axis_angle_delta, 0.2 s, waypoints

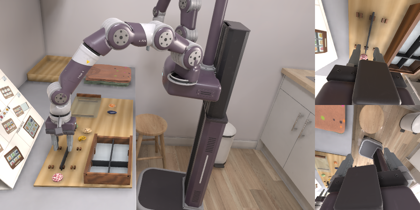R 236 -378 1076, 0 0 -100, -83 -56 0, 94. L 472 467 888, 1 -1 -100, -98 -19 -1, 40. Base. Camera 118 1144 1488, 3 -88 -47, -99 -10 12

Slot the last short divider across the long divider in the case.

right position: 0.1 0.0 0.0
left position: 0.0 -0.2 -2.7; rotation: 0.96 -0.15 -0.23 0.5; gripper: 1.6
base: 0.0 0.0 0.0
